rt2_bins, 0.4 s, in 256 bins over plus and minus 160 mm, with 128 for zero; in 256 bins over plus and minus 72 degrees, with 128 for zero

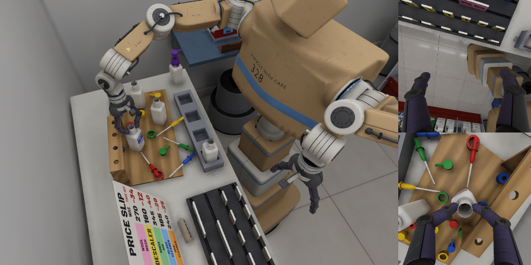R 521 -261 988, -2 20 -98, 99 12 0, 23, tips 0 -19 146, 0 20 147. L 283 294 1136, 0 0 -100, 0 -100 0, 126, tips 0 75 146, 0 -74 147. Base. Camera 680 399 1876, -33 -46 -83, -81 59 0

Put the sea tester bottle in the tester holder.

0 128 128 131 128 128 128 244 128 138 123 128 112 121 128 128 128 128 128 128 0 128 128 128 128 128 128 128 128 128
